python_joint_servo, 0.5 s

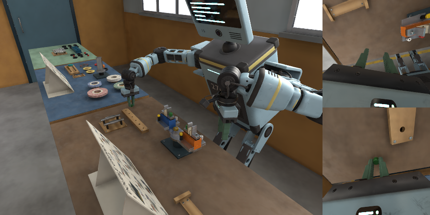R joints 105 75 -93 96 -94 78 -69, 466 -483 16, 1 0 -100, 100 0 1, 16. L joints 131 64 -87 114 103 -103 24, 433 319 229, 1 1 -100, -47 -88 -1, 43. Torso joints 425. Base. Camera 962 802 701, -44 -77 -47, -86 51 -3
right.servo_j([1.838, 1.301, -1.624, 1.669, -1.643, 1.361, -1.197])
right.gripper.move(0.016)
left.servo_j([2.284, 1.109, -1.512, 1.992, 1.805, -1.798, 0.418])
left.gripper.move(0.043)
torso.move(0.425)
base.move(0.000, 0.000, 0.000)

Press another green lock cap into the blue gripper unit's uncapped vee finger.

right.servo_j([1.910, 1.285, -1.557, 1.790, -1.619, 1.501, -1.067])
right.gripper.move(0.000)
